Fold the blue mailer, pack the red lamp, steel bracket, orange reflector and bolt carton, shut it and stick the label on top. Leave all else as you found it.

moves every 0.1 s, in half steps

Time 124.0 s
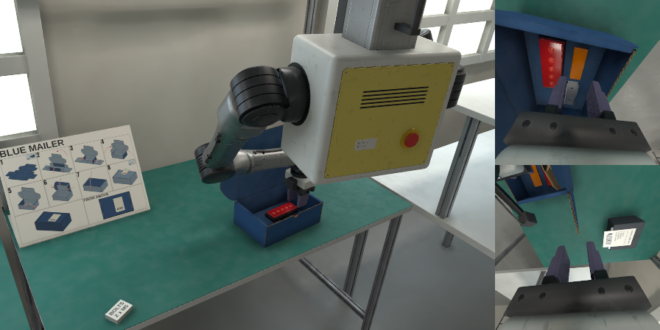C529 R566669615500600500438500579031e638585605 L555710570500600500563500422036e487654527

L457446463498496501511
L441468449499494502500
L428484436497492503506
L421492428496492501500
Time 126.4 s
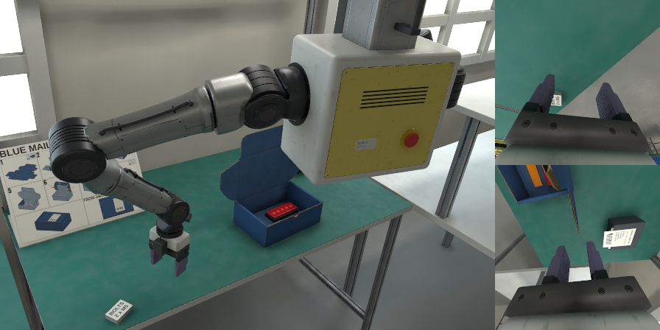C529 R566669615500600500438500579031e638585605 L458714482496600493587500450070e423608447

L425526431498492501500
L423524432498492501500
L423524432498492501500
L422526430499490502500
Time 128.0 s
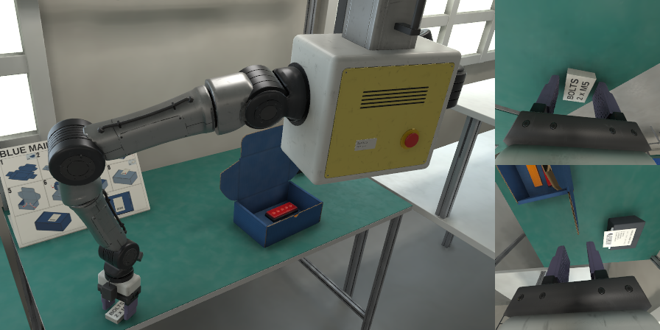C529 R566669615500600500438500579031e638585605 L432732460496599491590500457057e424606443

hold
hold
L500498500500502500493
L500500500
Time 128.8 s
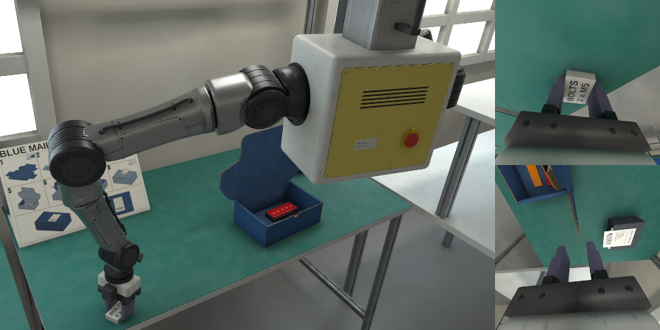C529 R566669615500600500438500579031e638585605 L432732460496599491590500457039e424607444

L500500500500500500493
hold
L500500500500500500493
L500500500500500500504
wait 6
L503474503
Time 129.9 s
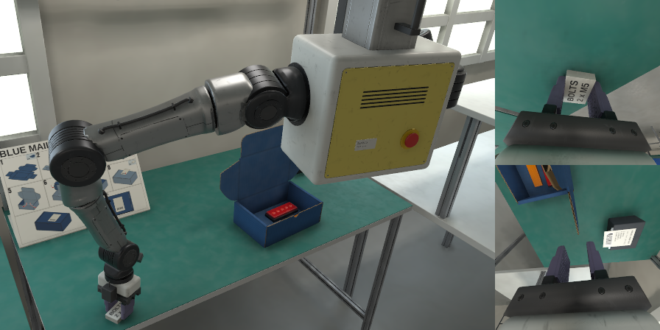C529 R566669615500600500438500579031e638585605 L432732460496599491590500457039e424607444

L510448512
L529446533500504500500
L551460558500506500500
L569470575500508500500
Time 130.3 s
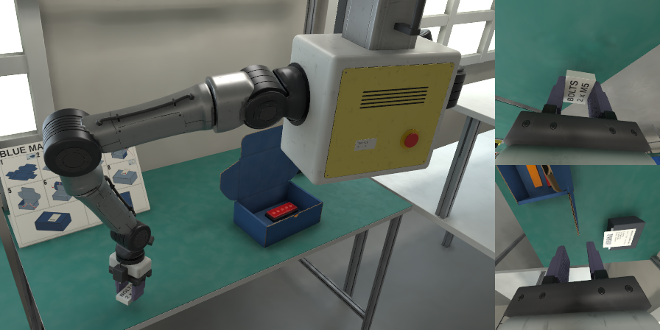C529 R566669615500600500438500579031e638585605 L439721469495599491589500454039e423601443

L573472580500508500500e497518524
L572472578500508500500
L571470581500508500500
L572472578500508500500
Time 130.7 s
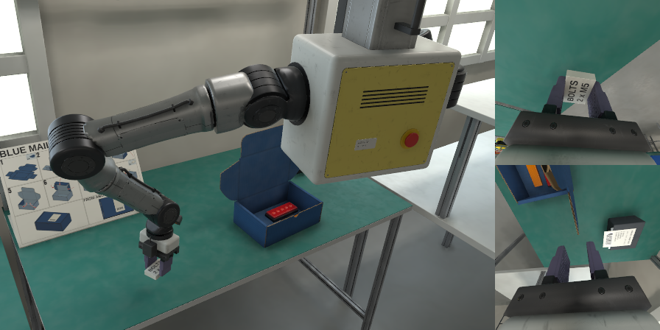C529 R566669615500600500438500579031e638585605 L455715486494599491586500449039e422606448

L573472580500508500500
L572472578500508500500
L571472581500508500500
L573472580500508500500
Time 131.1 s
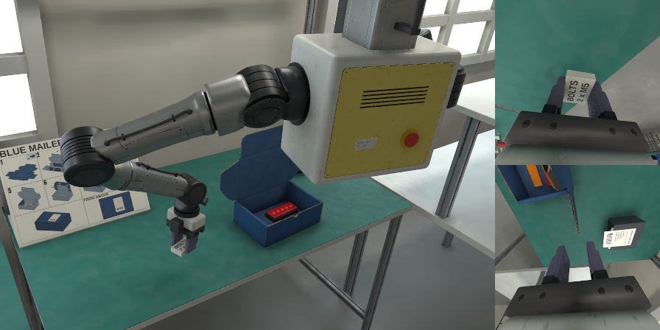C529 R566669615500600500438500579031e638585605 L468709501494599491583500444039e424617457

L573472580500508500500
L573474580500508500500
L570478579500512500500e525552582
L573484580499516498500e529550589
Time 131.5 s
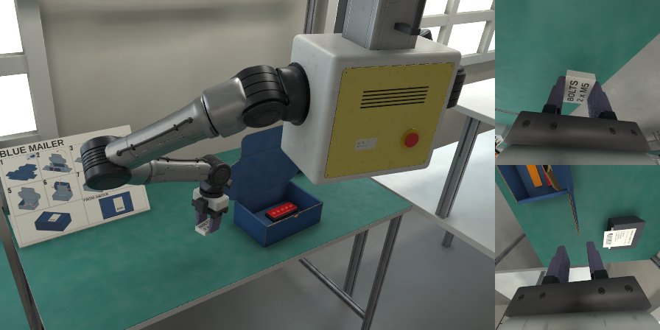C529 R566669615500600500438500579031e638585605 L485703520493599492578500437039e428628472

L573490582499520498500e539550593
L573496582500522500500e545548593
L575500582502522499500e551542593
L575502582502518499500
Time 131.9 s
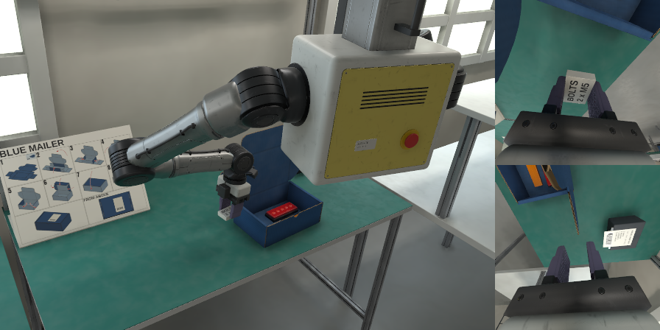C529 R566669615500600500438500579031e638585605 L501703538492599493567500426039e438639492

L573500582500512500500
L574500584500508500500
L574502584500506500500
L575502582502504499500
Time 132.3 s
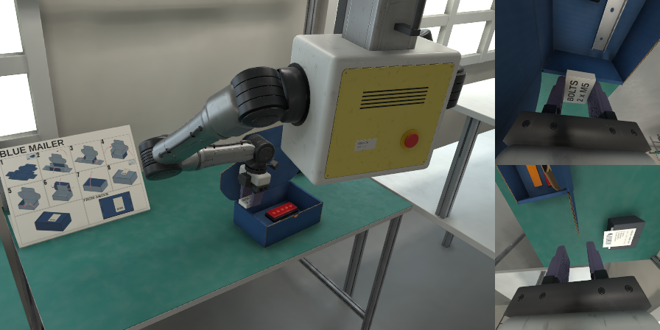C529 R566669615500600500438500579031e638585605 L515703553492599493563499422039e452645511

L569500575502504499500
L544500547
L515500516
hold
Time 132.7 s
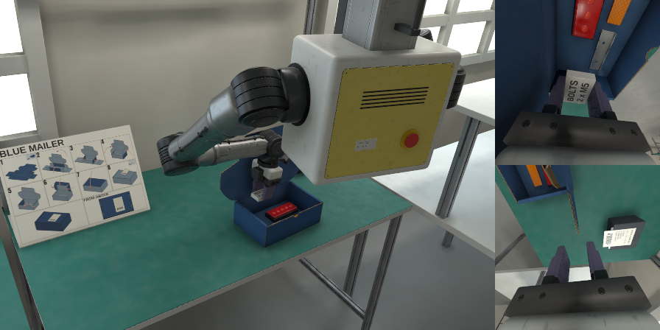C529 R566669615500600500438500579031e638585605 L525703564492599494562500421039e462646520

L498500499
L500506500
L500532500
L499560496
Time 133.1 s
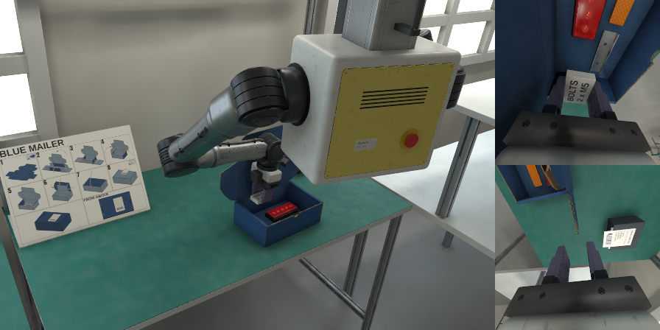C529 R566669615500600500438500579031e638585605 L524706564492599494562500421039e462647520

L501578496
L501584498
L500580500e525518494
L500570500e524516497
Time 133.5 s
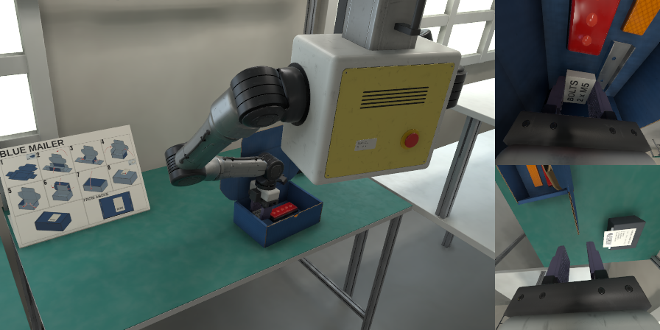C529 R566669615500600500438500579031e638585605 L524725563492599493562500421039e467652517

L498552501e518514497
L499534498500500500510
L500516500
hold
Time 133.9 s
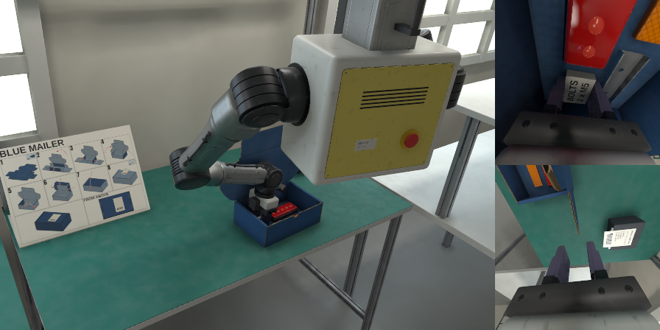C529 R566669615500600500438500579031e638585605 L524731563492599493562500421039e470654517

hold
hold
hold
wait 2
L500458500
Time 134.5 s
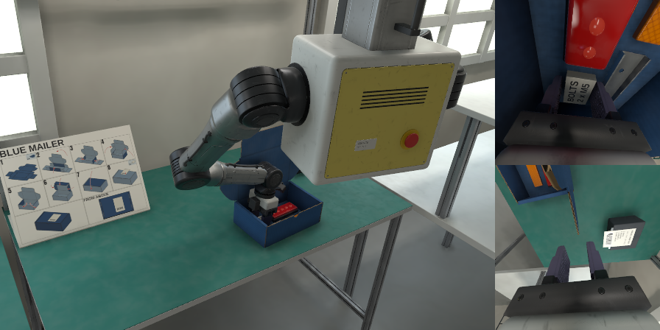C529 R566669615500600500438500579031e638585605 L524731563492599493562500421049e471654517

L500416500
L496396499
L491402490502500499495
L483408480503500497500
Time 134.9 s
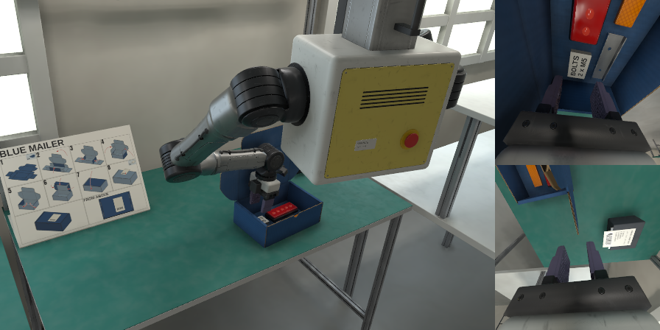C529 R566669615500600500438500579031e638585605 L524712563492600494562500421049e463649517

L474412470503500495493e443466484
L465414462504500493494
L462418457504500493492
L458420458504500493500
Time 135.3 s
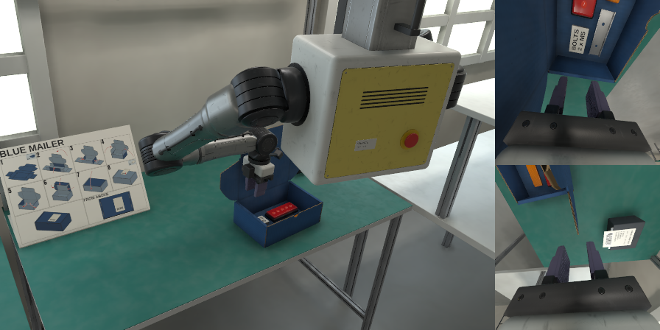C529 R566669615500600500438500579031e638585605 L517694555497600498562500421034e450642512

L456418465505500494500
L450416473
L447418483499500498496
R495502497 L445428498
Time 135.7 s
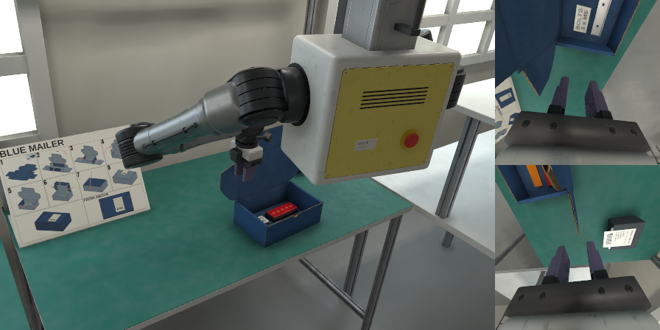C529 R566669615500600500438500579031e638585605 L507676549500600500562500421030e438633505

R487504491 L445446517
R474506485499500498500 L445476544
R469508480e462504505 L447502560498500499500
R477506486498500499500e474500504 L465508544
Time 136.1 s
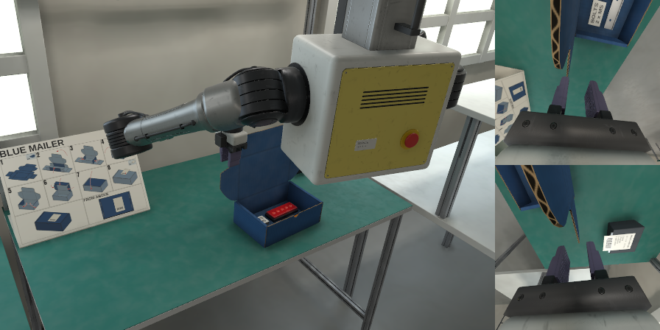C529 R561670612501600500438501579031e633586605 L495670557501600499562499421030e434625504

hold
hold
L502500499
R498502501500500500495 L499504502500500500496
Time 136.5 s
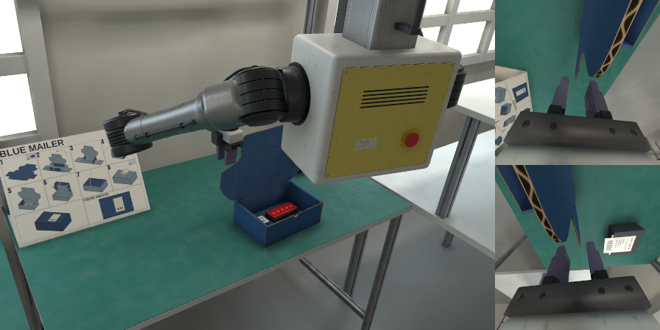C529 R560670611501600499438502579031e632586605 L494670559501600499562499421030e434625504

R498520499 L502520501
R498538499499500498489 L505538503499500498493
R499548498 L502548501
R500548500500500500484 L501548502500500500493
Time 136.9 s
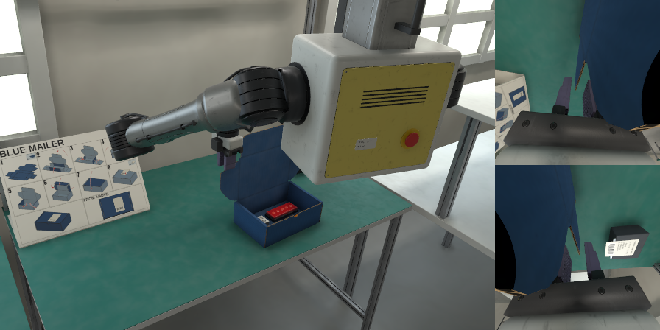C529 R560677611502600498438502579021e630590605 L494677560502600498562498421023e435628503

R500548500 L502548499
R502544499500500500486 L502544499500500500494
R502526499 L499526498
R500510500 L500508500500500500497
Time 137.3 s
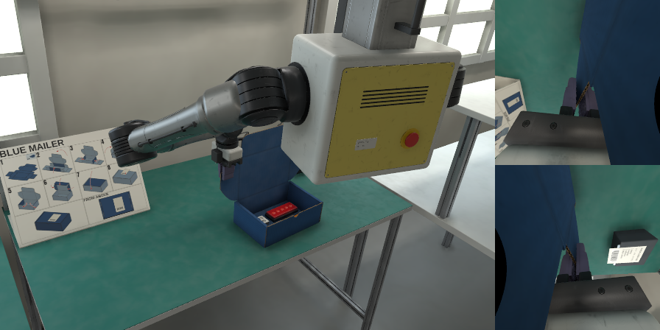C529 R560685611502600498438502579003e628596605 L494685560501600498562497421009e437631502

hold
L500500500500500500497
hold
R503504495500506500500 L501500498500494500500
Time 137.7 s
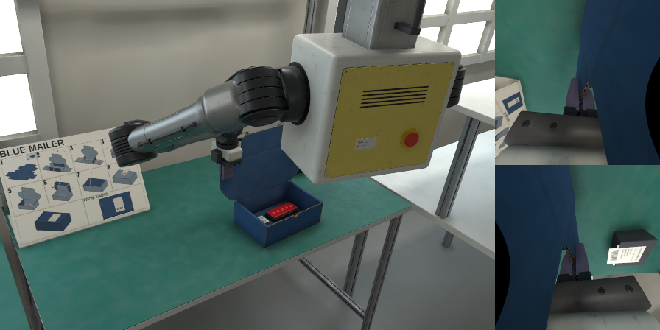C529 R560685611502600498438502578002e628596605 L494685560502600498562497421002e437631502

R509502483500538500500e506498500 L513500488501460502504
R515502468502574499500e518500499 L527500479501426502500
R512502459502592499500e518510497 L537500478501410502500
R507502456502594499500e513516496 L541500483501406502500
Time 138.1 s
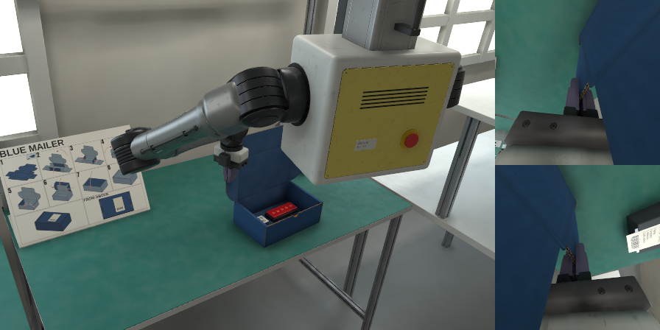C529 R562685606501600499477501597002e631596605 L499685556501600499589499455002e439636500

R499502456500594500500e507516496 L545500490500406500500e534540502
R493502456500594500500e503518497 L545500497500406500500
R485504459501596502500e499524496 L545502503501406502500
R481506460503594503500 L544504507503410503500
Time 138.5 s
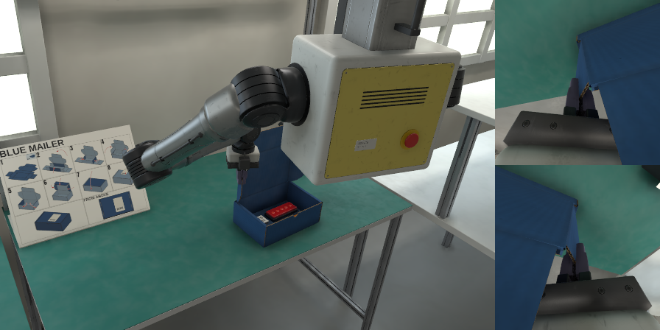C529 R562685598500600500537500593002e633600604 L506685555500600500599500515002e447646500

R484508461507582508500 L544506505509420503500
R491512465510566514500 L540510500515434508500
R503520468519542519500 L534518489523460514500
R514526471527520525500 L528524481529482520500
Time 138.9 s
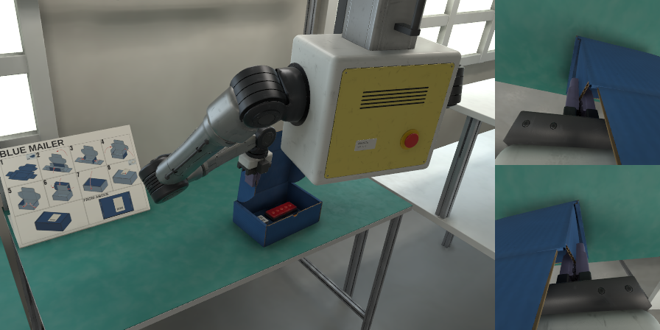C529 R559687589492599511581500559002e635607602 L515687555491599511576499566002e456654499

R518532471531506526500 L523528474532496524500
R520534475531502526500e540548473 L522532475533500525500
R518536476531500526500e537552470 L520534477532500524500
R518536478530500524500 L518534478530500524500
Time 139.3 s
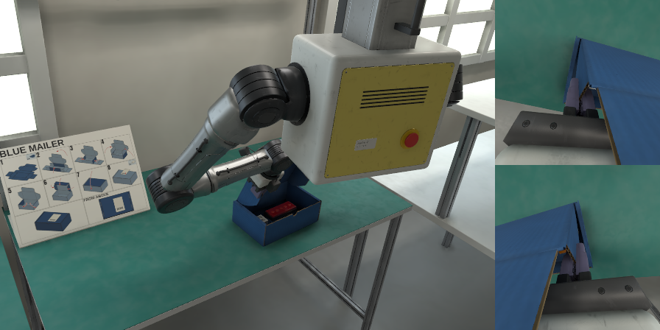C529 R563694584472590535582503557002e645618596 L519694550472590535574497567002e461659495

R516538478530500524500 L518536478530500524500e522518489
R515540481530502524500 L515538481532500524500e525516492
R512540484533502525500 L512540486533500525500e526518490
R512538486530500522532 L510538486530502524531e529518491
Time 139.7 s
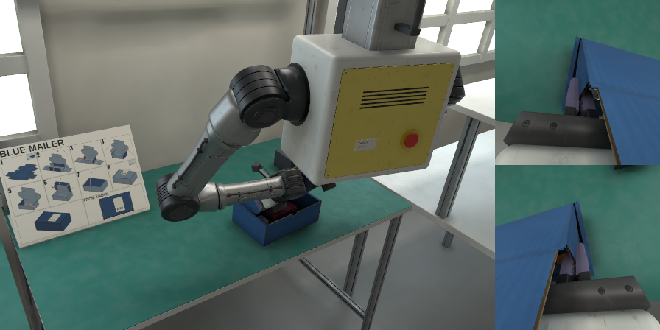C529 R566701581459574552582505558002e651631587 L522701547459575552575495566002e466663493

R510524491520498511500 L507524489517504516500
R506510498511496501500 L502510493503504510500
R501502502503496497500
R501500502
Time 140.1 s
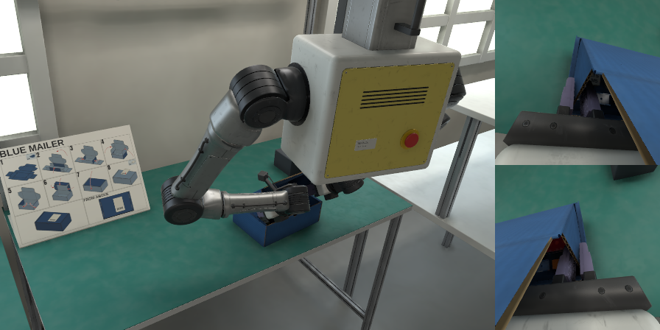C529 R567705580452564560580503560015e652635584 L523705545452564560577498564018e468664492

L498500501
hold
hold
hold
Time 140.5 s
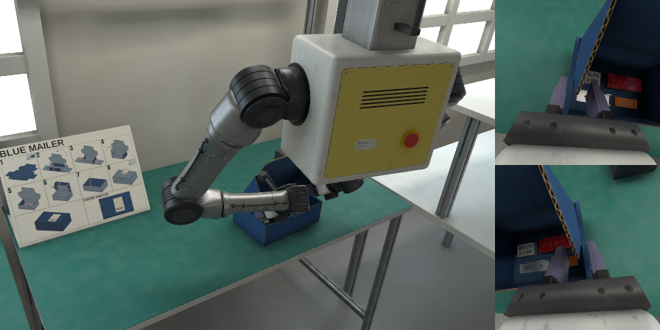C529 R567705580452564560580503560034e652635584 L523705545452564560577498564033e468664492

R516476478 L516478478500502500500
R534454460500498500500e534484496 L529456460498504501500e519518467
R543450462505488496500e543470497 L526450454488512502500e511518448
R540452479511478496500e548458500 L506454465476524503500e494506445
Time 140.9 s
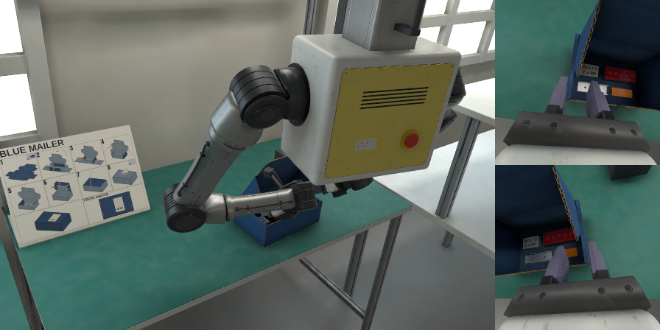C529 R573698574451564559578501563034e658631583 L527698538455567559580500561033e470667487

R532456503517464495500e565448493 L477458480462538505500e467490454
R532458517521454494500e575440485 L462464486451548504503
R536462520522448491500e581436477 L455466489447554506500
R532458522524446490500e578432474 L452464494447554506500
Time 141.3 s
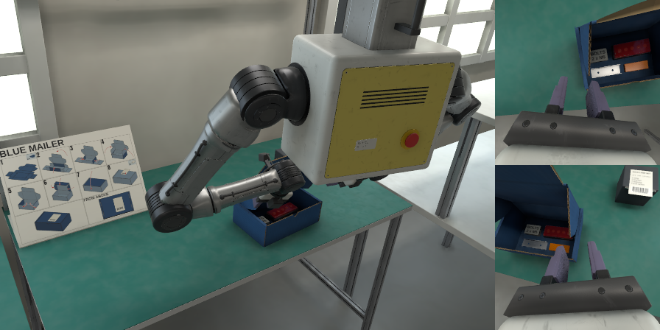C529 R580689576437559550554488583034e674619581 L521690535470583547594518528033e459661483

R522454518527444492500e564434476 L449470503449554503500
R515452514527442492500e554438477 L448478514452554500505
R503446510529438491500 L444486530457552496500
R492438507528436489500 L443494545460550493503
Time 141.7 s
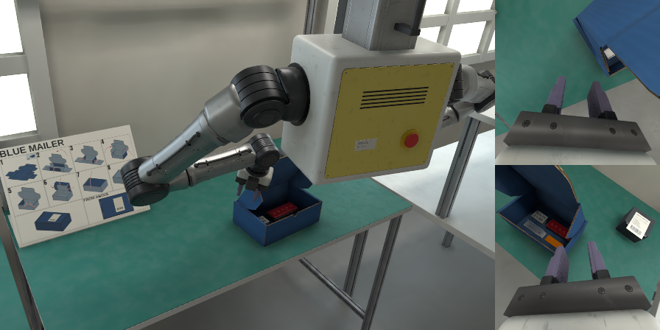C529 R584678579423555531514467593034e685605576 L510685537484596525596520482039e444647489

R482436501528436489500e504436513 L443502561465548490500
R472438498528438489500e487440525 L449508572469546487500
R470448492525444492500e468438539 L461516577473544487500
R469458488521452494500e456434549 L473522583480542489500
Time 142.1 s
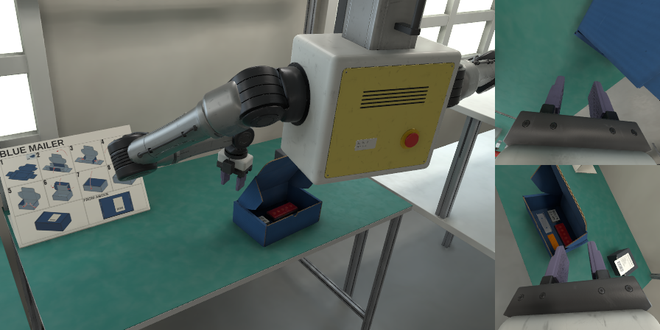C529 R579665578418557506471449581034e683592582 L499686551498600505585505447042e438636497

R473472485517464493500 L491530586487538491500
R473484481511474495500 L504536587489534493500
R473492479508480498500 L512540588492532494500
R473496481508484498500 L516538585496530495500
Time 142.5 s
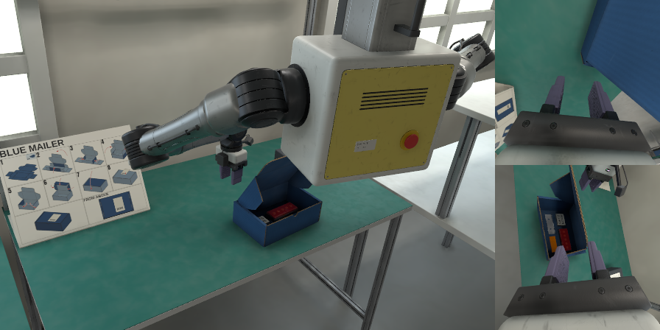C529 R573661574420560494453444568034e673583590 L499694570504600495568494427042e444637511

R482498489 L512524553499520498500
L503508518
hold
hold
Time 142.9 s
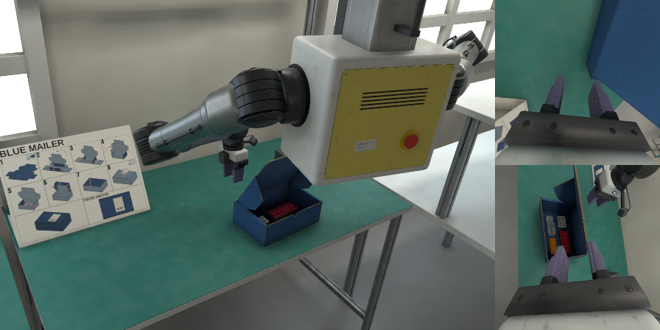C529 R571661573421561492450443565034e670582592 L500697577504600494561493421042e448637516

R500500500500498500500
R500500500
R500500500500500500500 L501502498
hold
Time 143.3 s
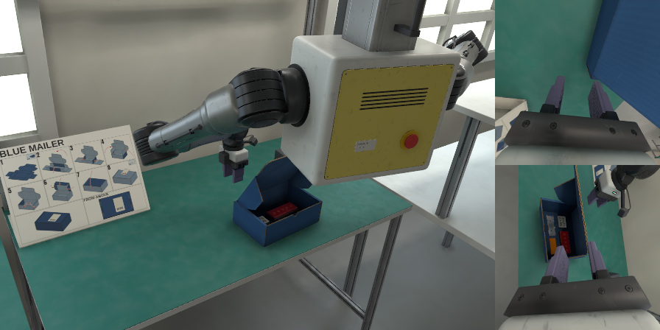C529 R571661573421561492449443564034e670582592 L500697577504600495562493421042e448637516

hold
hold
R489502505498500499497 L522514518
R476504511494500495494 L545530537
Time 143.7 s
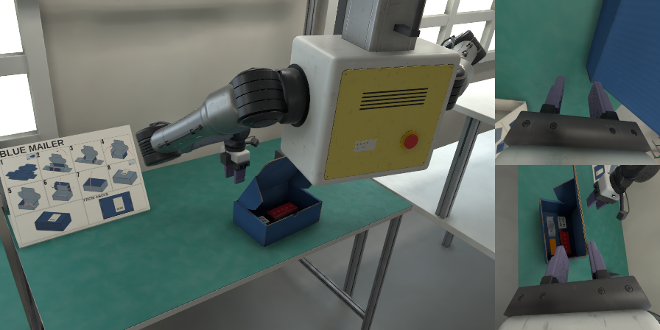C529 R569661573421561491449444565034e669582593 L503699579504600495562493422042e450638518

R473504515494500495500 L558536545
R472506513494500495493 L555534542
R472512504 L548536535
R471516502498500499495 L543536533
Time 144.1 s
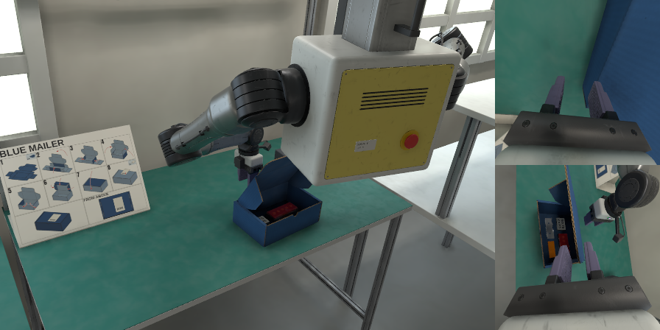C529 R563663576423563489447448567020e660582597 L514707588504600494562493422042e463642526

R472520498 L540538528
R472522498500500500495 L539538526
R474522496 L539538524
R476520497500500500486 L536534522
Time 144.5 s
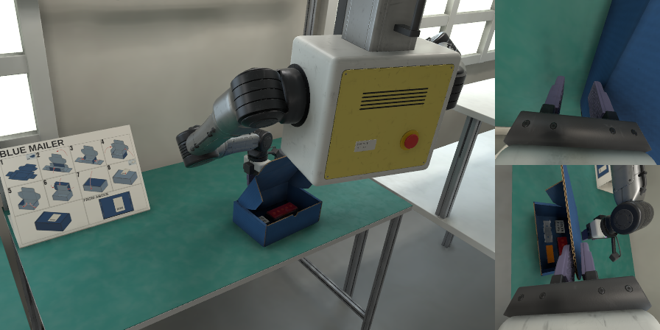C529 R557668575423563489447448567010e654587600 L523715594504600494562493421042e474645531

R485514498 L523520514
L508506506
R498502501
R498502499505500503500
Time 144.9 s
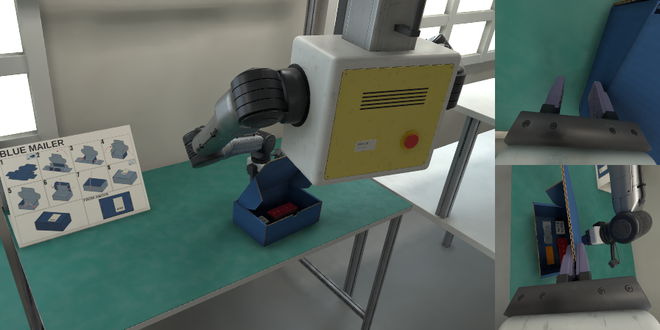C529 R556669575423563489447448567002e652588601 L525717595504600495562493422042e478646533

R502510493522500518500
R505516490542500533500
R510520486550502539500e582622433
R508518491550502541500e573618423
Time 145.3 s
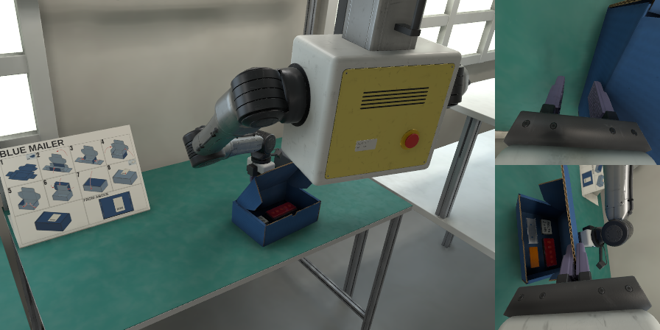C529 R557672572411546503461421548002e664605593 L525716595504600495562493422042e478646533

R505516496550504539500e558608422 L498500501500500500503
R505518496549504537500e541594429
R506518498547504536500e514568452 L499500498500500500503
R504522501550504539500e488554474
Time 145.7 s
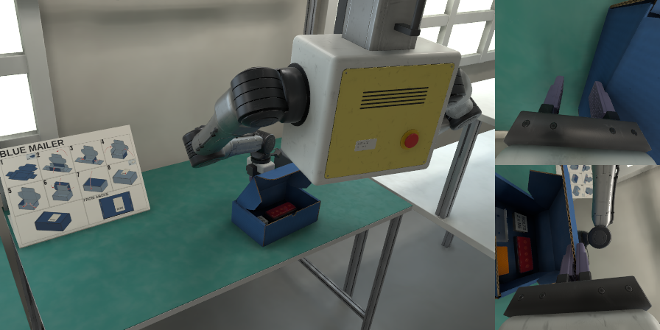C529 R558675571403521513482404522002e672624579 L524717595504600495562494422044e478646533

R502524501555504544500e471552488
R501526502558504545500e460556491
R499526502558504545500e450558492
R495524506558502545500
